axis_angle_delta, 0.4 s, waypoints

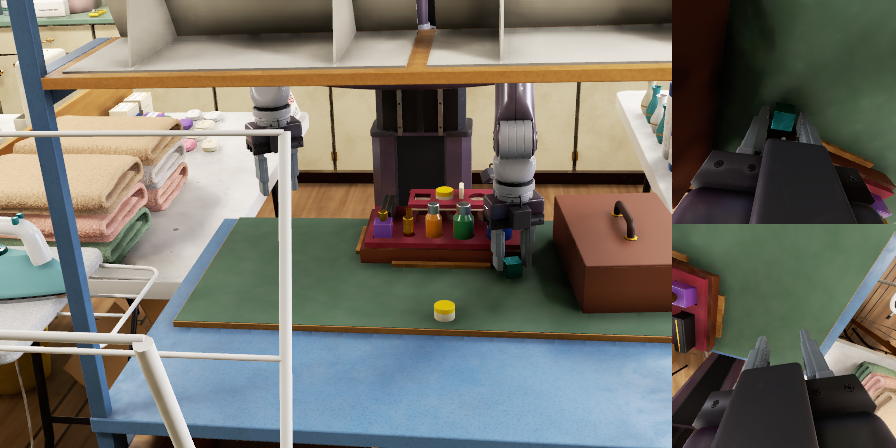R 468 -218 158, 0 0 -100, 52 -86 0, 45. L 525 210 41, 0 0 -100, 31 -95 0, 41. Base. Camera 1955 171 750, -90 -17 -40, -16 98 -6

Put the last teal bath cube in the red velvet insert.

right position: 0.0 0.0 0.0
left position: -0.1 0.0 -0.4; rotation: -0.18 0.72 0.67 0.7
base: 0.0 0.0 0.0
